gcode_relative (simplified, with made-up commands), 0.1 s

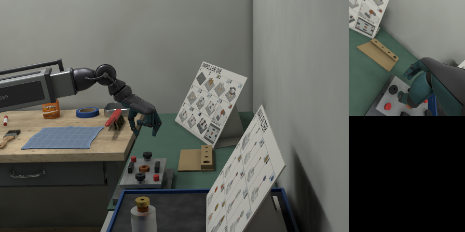R 624 -269 1064, 1 0 -100, 80 -60 1, 42, tips 15 19 122, 24 76 123, 7 76 123, -8 31 78, -18 32 70. Base. Camera -135 -1651 1573, 51 81 -28, 84 -54 -4

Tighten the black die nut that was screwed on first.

M2
